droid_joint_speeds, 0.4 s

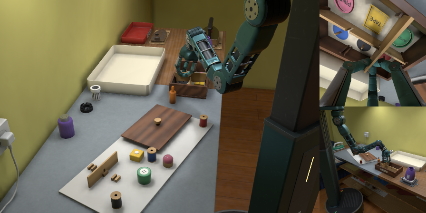R joints 10 19 97 -16 -75 -139, 569 -86 876, 22 14 -97, -67 74 -5, 2, tips 0 -12 153, 7 4 151, -7 4 151. Torso joints 685. Base. Camera -584 822 1616, 70 -47 -53, -56 -83 -1

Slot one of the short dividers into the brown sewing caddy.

[-0.01, -0.02, -0.06, -0.01, 0.08, 0.03, 1.00, 0.000, 0.000, 0.000, 0.000, 0.000, 0.000, 0.000, 0.000, -0.003, 0.000, 0.000, 0.000, 0.000]
